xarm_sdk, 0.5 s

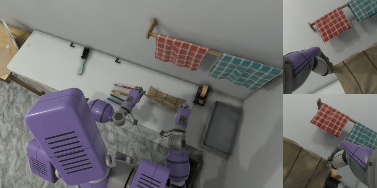R 475 -203 976, 68 14 -72, 73 -1 68, 0, tips 14 41 125, 21 50 125, 4 49 126, -13 47 122. L 478 31 977, 68 -15 -72, -73 1 -69, 0, tips 15 -41 125, 23 -50 126, 4 -46 124, -12 -47 122. Base. Camera 144 -190 1965, 30 21 -93, 39 -92 -8
right.set_servo_cartesian([475.4, -202.7, 976.1, 136.7, -6.1, 95.0])
right.set_gripper_position(0)
right.move_thumb(13.6, 40.9, 125.2)
right.move_index(20.5, 49.8, 125.4)
right.move_middle(4.4, 49.5, 125.8)
right.move_ring(-12.6, 46.5, 121.9)
left.set_servo_cartesian([477.9, 30.7, 977.1, -136.4, -5.8, -96.1])
left.set_gripper_position(0)
left.move_thumb(14.8, -41.4, 124.7)
left.move_index(22.9, -50.5, 125.7)
left.move_middle(4.3, -46.1, 123.9)
left.move_ring(-12.5, -47.1, 121.7)
base.move(0.0, 0.0, 0.0)

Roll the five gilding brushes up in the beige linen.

right.set_servo_cartesian([436.7, -202.2, 936.0, 138.1, -5.9, 94.8])
right.move_thumb(16.3, 59.0, 119.2)
right.move_index(19.7, 39.7, 121.8)
right.move_middle(4.8, 44.3, 123.4)
left.set_servo_cartesian([439.2, 31.4, 938.0, -137.6, -6.1, -95.9])
left.move_thumb(16.4, -57.3, 118.5)
left.move_index(20.3, -39.3, 121.2)
left.move_middle(4.4, -44.7, 123.3)
